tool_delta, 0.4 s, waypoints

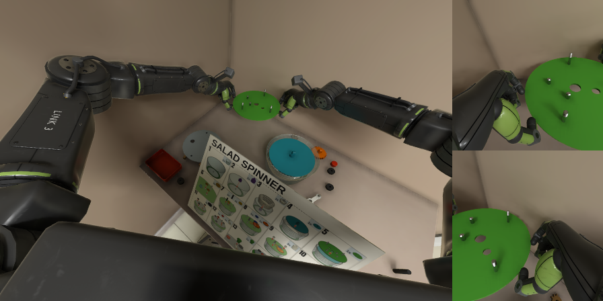R 218 478 526, -47 88 9, 19 0 98, 29, tips 16 16 107, 16 77 108, 6 44 74, -10 40 66, -22 39 60. L 32 479 563, 47 88 -9, -20 0 -98, 30, tips 16 -16 107, 16 -78 107, 6 -44 74, -10 -40 66, -22 -39 60. Base. Head 9 56. Camera 608, 0 83 56, 100 0 0

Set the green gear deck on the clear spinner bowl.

R471462450493501512500t501500500i500499500m500500500r500500500l500500500 L563517500493500513499t502500500i500502500m500500500r500500500l501500499 B500500500
